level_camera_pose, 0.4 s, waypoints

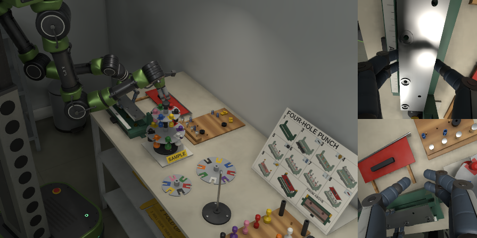R -40 1053 1648, 27 92 28, 26 21 -94, 22, tips 0 -20 145, 12 19 146, -12 18 146. L -223 1151 1722, -1 100 0, 85 1 53, 50, tips 0 33 145, 12 -34 147, -12 -34 146. Base. Camera 2038, 1 58 81, 100 -2 0
R490763662527592528526521406022t500500500i500500500m500500500 L444788681499600500585501553050t500500500i500500500m500500500 B500500500

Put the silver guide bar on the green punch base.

L445790681499600500585501553036t500469489i500526493m500526493
